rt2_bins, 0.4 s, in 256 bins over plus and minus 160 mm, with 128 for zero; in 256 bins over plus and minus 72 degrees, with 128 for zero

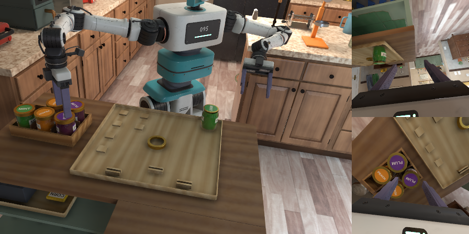R 205 -682 1037, 0 0 -100, 100 -2 0, 85. L 477 36 1049, 60 -65 -47, 73 68 0, 95. Base. Camera 1176 -938 1636, -66 52 -54, 58 81 8

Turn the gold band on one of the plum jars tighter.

0 129 128 111 128 128 128 86 128 128 128 128 128 128 65 128 128 128
